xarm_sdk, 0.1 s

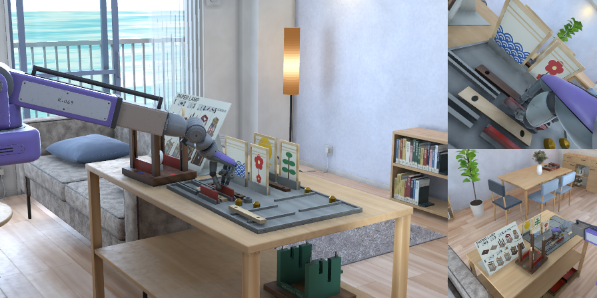R 717 -162 825, 0 0 -100, 100 2 0, 2, tips 15 38 122, 23 56 121, 7 55 123, -8 28 66, -17 31 58. Base. Camera -449 -1935 1399, 54 82 -21, 83 -55 -1
arm.set_servo_cartesian([717.2, -162.0, 825.3, 179.9, -0.1, 91.3])
arm.set_gripper_position(19)
arm.move_thumb(14.9, 38.3, 122.0)
arm.move_index(23.4, 55.9, 121.5)
arm.move_middle(6.6, 54.9, 123.0)
arm.move_ring(-7.6, 28.2, 66.2)
arm.move_little(-16.6, 30.7, 57.7)
base.move(0.0, 0.0, 0.0)

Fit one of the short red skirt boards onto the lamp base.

arm.set_servo_cartesian([717.1, -161.6, 826.3, 179.9, -0.1, 91.3])
arm.set_gripper_position(3)
arm.move_thumb(14.9, 45.3, 119.0)
arm.move_index(23.1, 53.5, 120.5)
arm.move_middle(6.0, 50.7, 120.8)
arm.move_ring(-8.2, 28.7, 65.3)
arm.move_little(-16.6, 30.7, 59.7)
base.move(0.0, 0.1, 0.0)
